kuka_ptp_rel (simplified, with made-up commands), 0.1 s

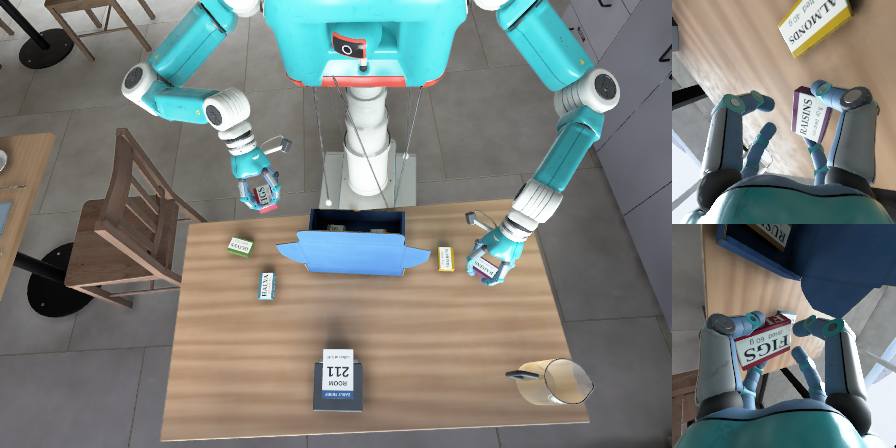R joints 47 56 -38 126 53 -81 88, 479 -201 187, 52 24 -82, 82 -41 40, 44, tips 0 -35 123, 22 0 119, 0 22 120, -36 0 123. L joints 40 53 -39 88 65 -57 41, 578 299 58, 46 -32 -83, -89 -24 -39, 54, tips 0 45 123, 23 0 120, 0 -22 119, -44 0 123. Torso joints 391. Base. Camera 860 60 918, -41 -12 -90, -9 99 -9

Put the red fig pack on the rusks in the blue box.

R: PTP_REL {A1 0.32, A2 -0.87, A3 -0.55, A4 -0.19, A5 -0.89, A6 -0.56, A7 0.87}
R: GRIP(29.5)
L: GRIP(39.1)
